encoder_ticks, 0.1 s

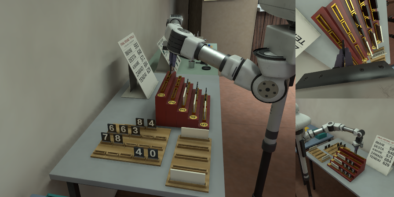R joints 30 108 95 68 76 102 25, 523 -531 247, 9 15 -98, -85 53 0, 5. Torso joints 636. Base. Camera 627 780 664, 3 -90 -43, -100 -1 -4
2394,3272,3128,2820,2911,3203,2327,5,636,0,0,2048

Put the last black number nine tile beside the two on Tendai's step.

2501,3256,3149,2722,2907,3212,2229,0,636,0,0,2048
